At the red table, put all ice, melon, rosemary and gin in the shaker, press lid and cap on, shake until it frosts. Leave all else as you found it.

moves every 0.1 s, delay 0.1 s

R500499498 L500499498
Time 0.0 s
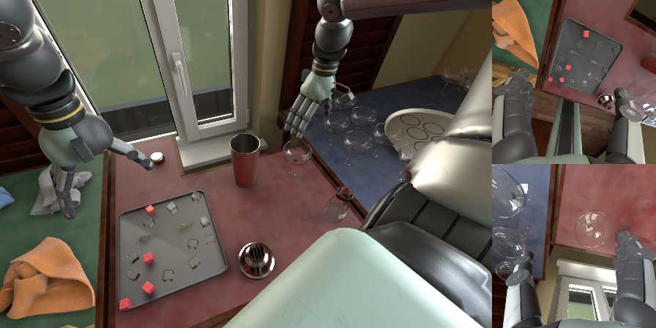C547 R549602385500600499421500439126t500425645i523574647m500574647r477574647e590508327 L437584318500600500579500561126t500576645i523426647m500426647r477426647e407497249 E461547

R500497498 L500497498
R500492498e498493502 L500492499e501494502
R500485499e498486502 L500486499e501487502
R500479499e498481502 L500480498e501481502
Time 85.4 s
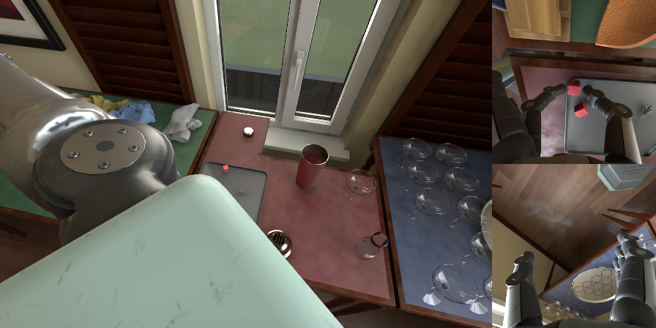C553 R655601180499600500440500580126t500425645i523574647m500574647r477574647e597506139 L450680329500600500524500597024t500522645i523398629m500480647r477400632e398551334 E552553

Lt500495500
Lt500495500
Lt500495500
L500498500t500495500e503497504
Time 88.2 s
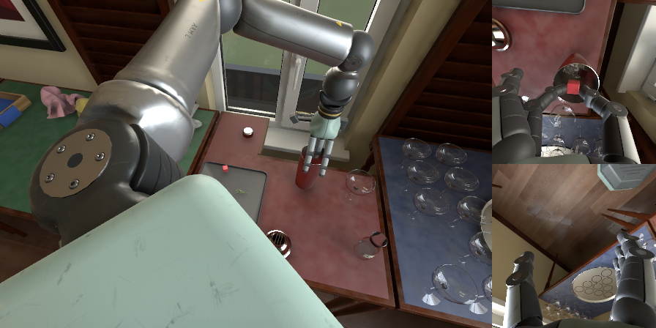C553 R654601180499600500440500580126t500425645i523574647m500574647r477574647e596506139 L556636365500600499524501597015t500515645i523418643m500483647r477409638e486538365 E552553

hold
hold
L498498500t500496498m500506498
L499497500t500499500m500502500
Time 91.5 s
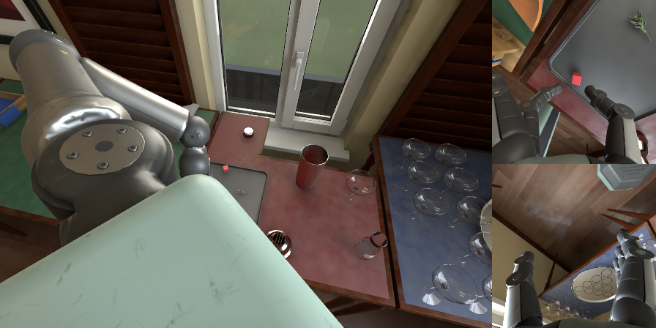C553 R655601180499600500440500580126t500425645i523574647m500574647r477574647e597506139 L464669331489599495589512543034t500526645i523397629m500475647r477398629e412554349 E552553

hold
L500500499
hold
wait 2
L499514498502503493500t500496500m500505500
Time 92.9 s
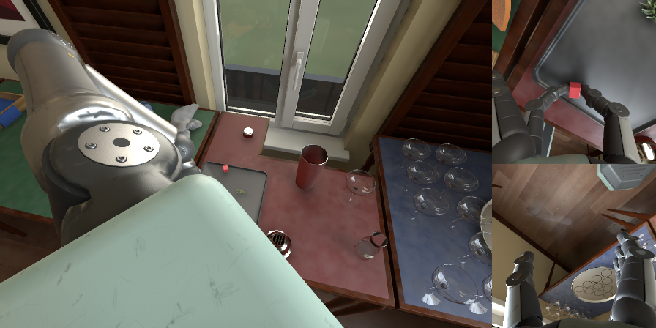C553 R655601180499600500440500580126t500425645i523574647m500574647r477574647e597506139 L464680331500600500592500539015t500518645i523397629m500486648r477398629e412554348 E552553

L500498500t500495498i500502502m500508496r500503503
L504488502i500506505m500509496r500506505
L511475504t500494498i500508506
L524465508t500494498i500507506r500506505
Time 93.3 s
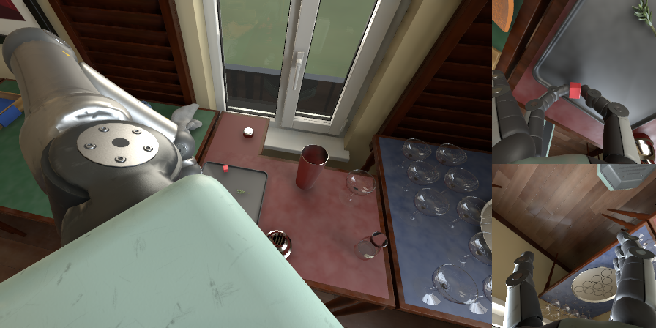C553 R655601180499600500440500580126t500425645i523574647m500574647r477574647e597506139 L466675332500600500592500539013t500518645i523402633m500487647r477402633e410553347 E552553

L537460514i500506505r500506505
L545461518500501500500i500507505r500507505
L549464520i500504503r500504503
L551465520
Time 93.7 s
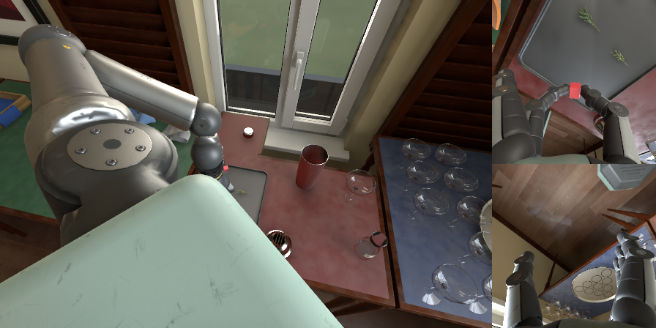C553 R655601180499600500440500580126t500425645i523574647m500574647r477574647e597506140 L484658339500600500592500538013t500517645i523410639m500487647r477409639e419554354 E552553

L551466520i500501501r500502501
L550468519i500500499r500502501
L550469519e548492521
Re501500501 L553470520r500503502e553480519
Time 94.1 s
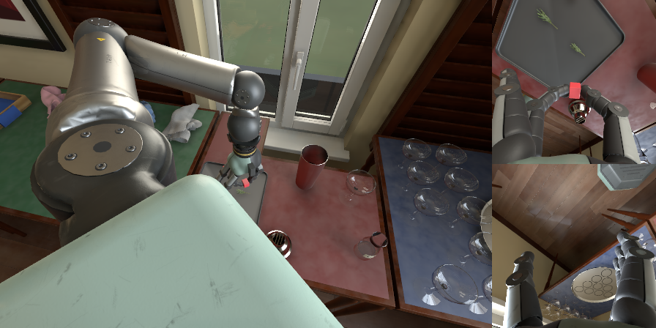C553 R655601180499600500440500580126t500425645i523574647m500574647r477574647e597506139 L507644347500600500592500538013t500517645i523411640m500487647r477411639e438554363 E552553

L554473520e554471515
L556477521e557466510
L554482521e556465504
L556488523e557474500
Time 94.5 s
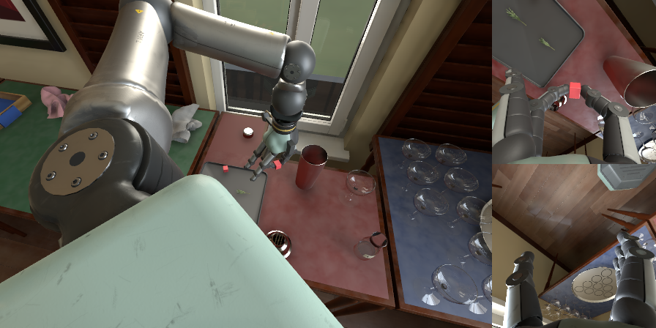C553 R655601180499600500440500580126t500425645i523574647m500574647r477574647e596506139 L528635354500600500592500538013t500517645i523414642m500487647r477413641e456544367 E552553

L556494523e557487497
L548501519e548497496
L539505515
L525508510
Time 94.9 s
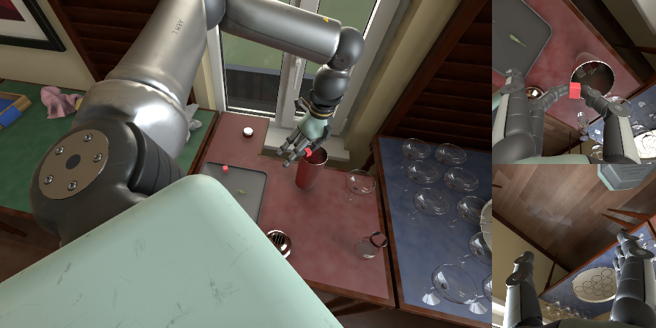C553 R654601180499600500440500580126t500425645i523574647m500574647r477574647e596506139 L552634364499600500592501538013t500517645i523414642m500487647r477413641e483537365 E552553

L514509506
L506506503
hold
hold
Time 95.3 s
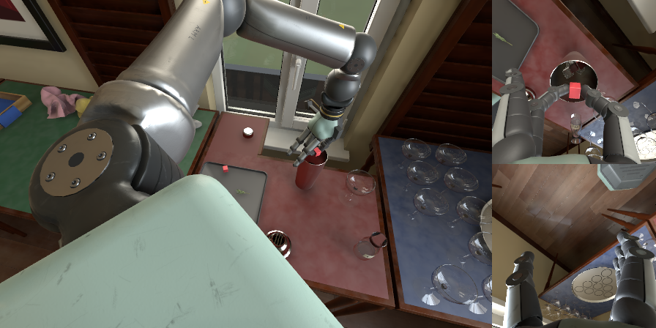C553 R654601180499600500440500580126t500425645i523574647m500574647r477574647e596507139 L557636365500600500592500538013t500517645i523414642m500487647r477413641e487538364 E552553

L498500500
hold
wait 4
L498498500t500497499i500497498m500504499
L498497500t500499500i500499500m500501500
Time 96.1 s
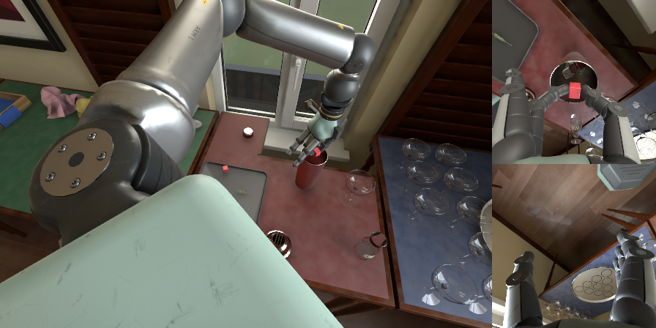C553 R654601180499600500440500580126t500425645i523574647m500574647r477574647e596507139 L557636365500600500592500538013t500517645i523414642m500486647r477413641e487538365 E552553

L499497500t500501500m500499500
L499496499
L499495499t500502500m500499500
L499495500m500499500r500499499
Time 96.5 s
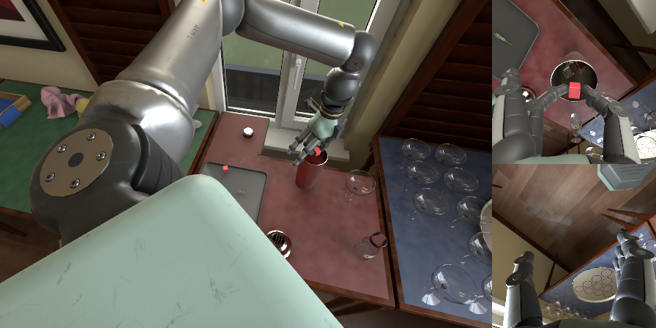C553 R654601180499600500440500580126t500425645i523574647m500574647r477574647e596506139 L557635365500600500592500538017t500519645i523413641m500485647r477413641e487538365 E552553

L499493500t500506500i500498499m500494500r500497498
L496492501t500508500i500491494m500491500r500491494
L483495503500502500500i500491493r500488492
L468500505500504500500t500504500i500494495r500490492
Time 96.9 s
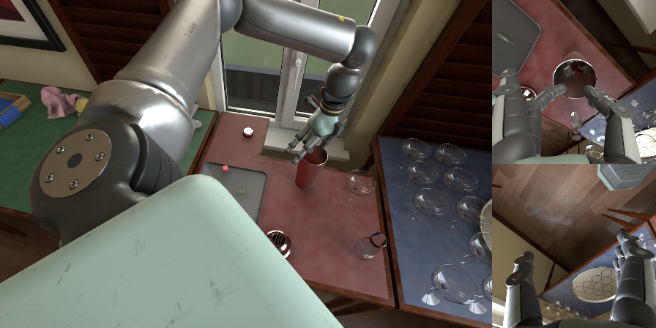C553 R654601180499600500440500580126t500425645i523574647m500574647r477574647e596507139 L554632366500600500593500537030t500525645i523407638m500478647r477406637e484537365 E552553

L453506508500505500500i500496497
L444510511500507500500i500495496r500496497
L442514511499508500500i500489491r500492493
L443519510499508500500i500491493m500499499r500492493e452509498
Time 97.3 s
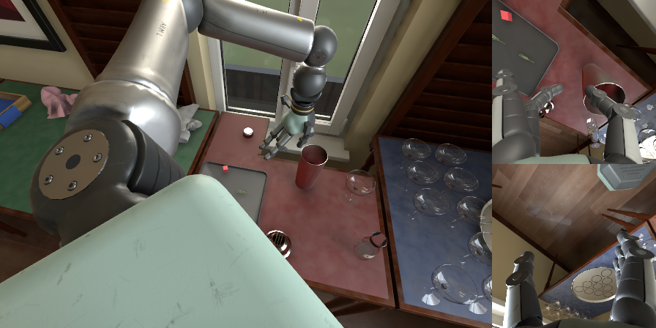C553 R654601180499600500440500580126t500425645i523574647m500574647r477574647e596507139 L532637370500600500596500528033t500526645i523405635m500476647r477402634e463540367 E552553

L445524510500508500500r500496496
L446527509500508500500r500498498
L449531508500507500500r500498498
L451534508500507500500
